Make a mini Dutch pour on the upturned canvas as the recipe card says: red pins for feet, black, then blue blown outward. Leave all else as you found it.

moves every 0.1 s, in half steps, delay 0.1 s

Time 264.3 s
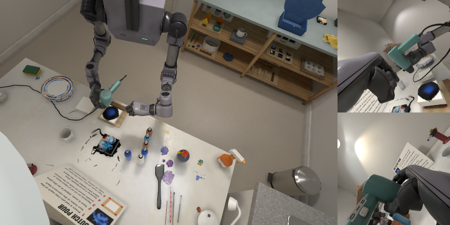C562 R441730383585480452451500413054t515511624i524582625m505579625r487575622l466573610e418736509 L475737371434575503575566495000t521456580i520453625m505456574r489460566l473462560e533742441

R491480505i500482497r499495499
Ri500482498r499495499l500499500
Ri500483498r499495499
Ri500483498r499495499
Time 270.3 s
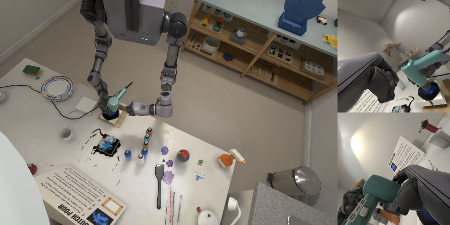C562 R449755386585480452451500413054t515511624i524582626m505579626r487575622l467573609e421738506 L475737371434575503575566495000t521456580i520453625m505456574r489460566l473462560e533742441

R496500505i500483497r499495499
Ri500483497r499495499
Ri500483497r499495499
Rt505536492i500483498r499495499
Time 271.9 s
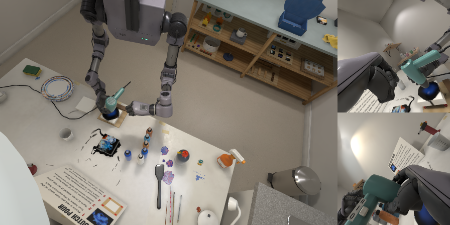C562 R445755385585479452451500413054t515511624i524582625m505579626r487575622l467573609e416738505 L475737371434575503575566495000t521456580i520453625m505456574r489460566l473462560e533742441

R498498490i500482497r499495499
R500498491i500482497r499495499
R502498492i500483498r499495499
R504500493i500483498r499495499
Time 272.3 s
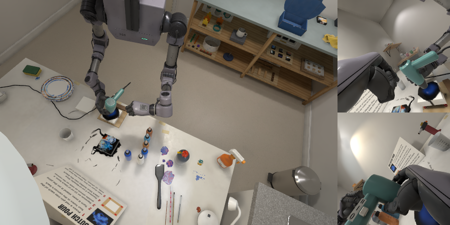C562 R445755383585479452451500413054t515511624i524581625m505579626r487575622l467573609e416738504 L475737371434575503575566495000t521456580i520453625m505456574r489460566l473462560e533742441

R505500494i500483498r499495499
R507498495i500482497r499495499
R509498495i500482497r499495499
R511500496i500483497r499495499
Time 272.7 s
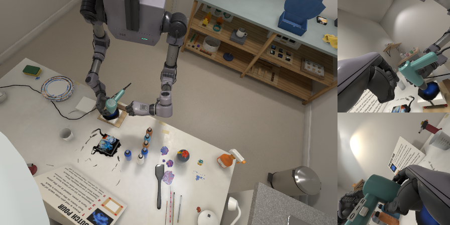C562 R447755382585479452451500413054t515511624i524581625m505579626r487575622l467573609e419739503 L475737371434575503575566495000t521456580i520453625m505456574r489460566l473462560e533742441

R510500498i500483498r499495499
R508498502i500483498r499495499
R509498504i500483498r499495499
R508500506i500482497r499495499
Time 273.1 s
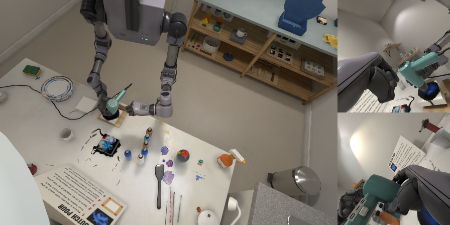C562 R449754382585479452451500413054t515511624i524582625m505579626r487575622l467573609e421739503 L475737371434575503575566495000t521456580i520453625m505456574r489460566l473462560e533742441

R508500506i500482497r499495499
R505498507i500483497r499495499
R503490508i500483498r499495499
R502480505i500483498r499495499
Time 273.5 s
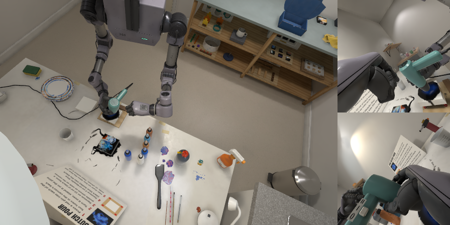C562 R450754384585480452451500413054t515511624i524581625m505579626r487575622l467573609e423738505 L475737371434575503575566495000t521456580i520453625m505456574r489460566l473462560e533742441

R499464502i500483498r499495499
R498446499i500483497r499495499
R495434497i500483497r499495499
R488428497i500483497r499495499
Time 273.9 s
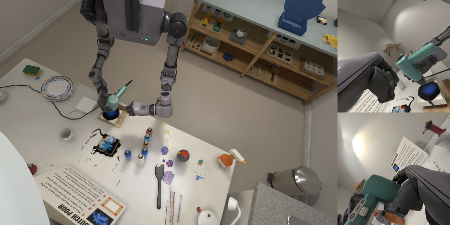C562 R449743384585480452451500413054t515511624i524582625m505579626r487575622l467573609e426737508 L475737371434575503575566495000t521456580i520453625m505456574r489460566l473462560e533742441

R479428501i500483498r499495499
R473432505i500483498r499495499
R475450506i500483498r499495499
R482468505i500483498r499495499
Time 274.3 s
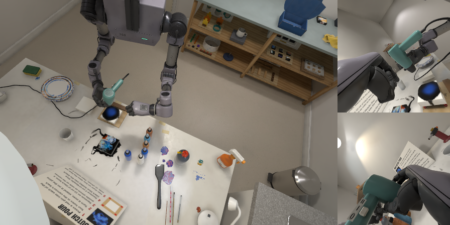C562 R444729385585480452451500413054t515511624i524582625m505579626r487575622l467573609e424736511 L475737371434575503575566495000t521456580i520453625m505456574r489460566l473462560e533742441

R490484502i500483498r499495499
R498494499i500483497m500488497r499495499
Ri501483497r499495499
Rt503536492i501483498r499495499
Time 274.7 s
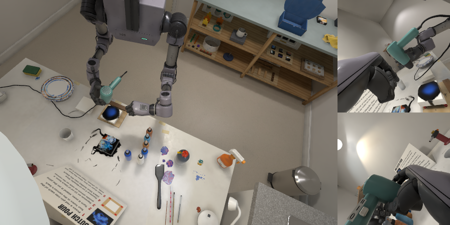C562 R443727385585480452451500413054t515511624i524581625m505578626r487575622l467573609e423736511 L475737371434575503575566495000t521456580i520453625m505456574r489460566l473462560e533742441

Ri501483498r499496499
Rt504536492i501483498r499496499
Ri501483498r499495499 B500499499
Ri501483498r499495499 B503491494
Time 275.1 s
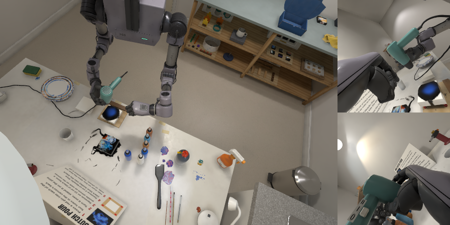C562 R443727385585479452451500413054t515511624i524582625m505579626r487575621l466573609e423736511 L475737371434575503575566495000t521456580i520453625m505456574r489460566l473462560e533742441

Ri501483498r499495499 B508477484
Ri501483498r499495499 B513462473
R487498498500500500500i501483498r499496499 B516453466
Ri501483498r499496499 B516451465
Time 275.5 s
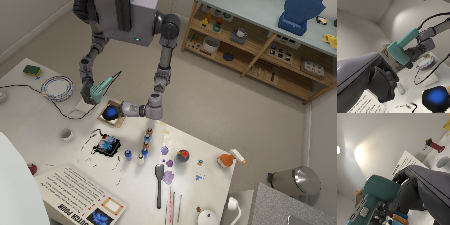C562 R421727385581479446444500417054t515511624i524582625m505579626r487575621l466573609e411736512 L452737369434575507574566489000t521456580i520453625m505456574r489460566l473462560e515742435

Ri501483498r499496499 B515455468
Ri501483498r499496499 B511466475
Rt505536492i501483498r499496499 B507480485
Ri501483498r499496499
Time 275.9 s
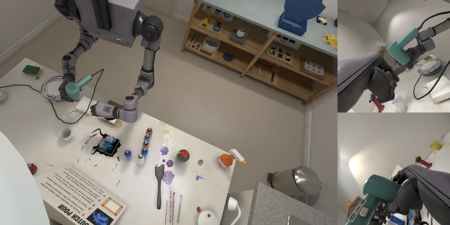C562 R397727387577479440438500421054t515511624i524582625m505579626r487576621l466573609e397736515 L427737368435575513573566483000t521456580i520453625m505456574r489460566l473462560e495742429

Ri501483498r499496499
Ri501482498r499496499
Ri501482498r499496500
Ri501483498r499496500
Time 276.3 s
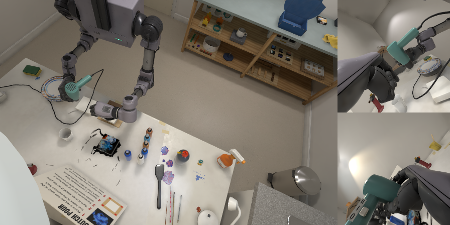C562 R399727387577479440438500421054t515511624i524582626m505579626r487575621l467573609e398736515 L428737368435575513573566484000t521456580i520453625m505456574r489460566l473462560e496742429

Ri501483497r499496499
Ri501483497r499495499
R500498500i501483498r499495499
Ri501483498r499496499
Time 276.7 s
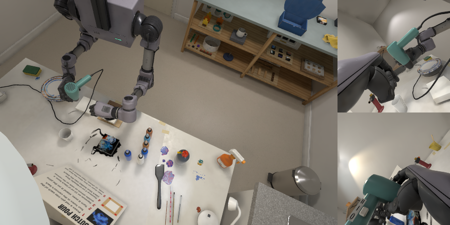C562 R399727387577479440438500421054t515511624i524582625m505579626r487575621l467573609e397736515 L428737368435575513573566484000t521456580i520453625m505456574r489460566l473462560e496742429

Ri501483498r499496499
Ri501483498r499496499
R500500496502500501500i501483498r499496499
R496504480504496506500i501483498r499496499
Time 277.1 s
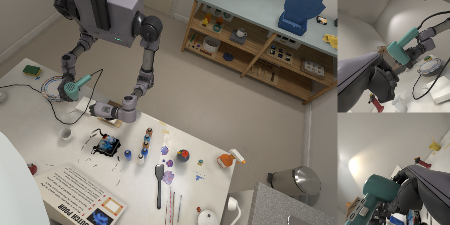C562 R398727387577480440438500421054t515511624i524582625m505579626r487575621l467573609e398736514 L428737368435575513573566484000t521456580i520453625m505456574r489460566l473462560e496742429

R493506459505492516500i501483498r499496499
R491510433509486527500i501483498r499496500
R488516412514482536500i501483498r499496500 L498498495
R486518397516480539500i501483498r499496499 L493496483500498500500
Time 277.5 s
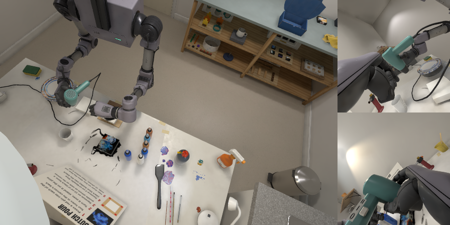C562 R397731374585499447447495415054t515511624i524582625m505579626r487575622l467573609e395742498 L428737368435575512573566484000t521456580i520453625m505456574r489460566l473462560e496742429

R487520391517480542500i501483498r499495499 L485492466501496503500
R487520391516480544500i501483498r499495499 L476484444503494504500
R488518394516480544500t504536492i501482498r499496499 L471478428503492504500
R487520391516480544500i501482498r499496499 L465478416502492505500
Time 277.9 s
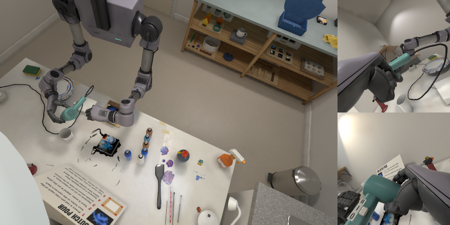C562 R394737351587532463464492407054t515511624i524582626m505579626r487575621l467573609e390744466 L423734357433573511572568488000t521456580i520453625m505456574r489460566l473462560e491740420

R487518391516480544500i501483498r499496499 L461476412504490506500
R490518393516480544500i501483497r499496500 L461476412505488504500
R492518394515480543500i501483497r499496500 L463478413503490504500
R492518398514480540500i501483497r499496499 L463478413502490505500
